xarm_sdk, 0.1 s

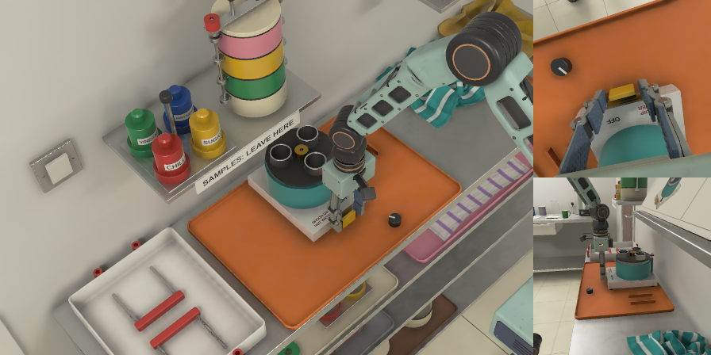R 508 108 55, 0 1 -100, 3 100 1, 54. Base. Camera -203 831 1474, 50 -37 -78, -66 -75 -7
arm.set_servo_cartesian([507.6, 108.5, 54.7, 179.4, 0.1, 178.4])
arm.set_gripper_position(333)
base.move(0.0, 0.0, 0.0)

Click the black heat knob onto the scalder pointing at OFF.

arm.set_servo_cartesian([506.6, 108.7, 68.4, 179.4, 0.2, 178.3])
base.move(-0.1, 0.1, 0.0)
